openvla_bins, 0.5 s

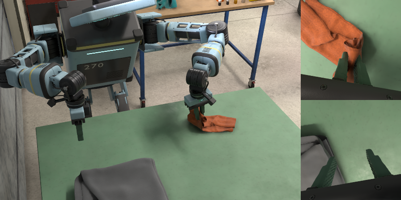R -262 119 1415, 2 86 51, -24 -49 84, 61. L 215 70 1661, 13 77 63, -91 34 -23, 12. Base. Camera 1091, 0 -81 -59

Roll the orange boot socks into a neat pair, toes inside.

128 128 128 128 128 128 141 111 133 116 140 116 87 20 128 128 128
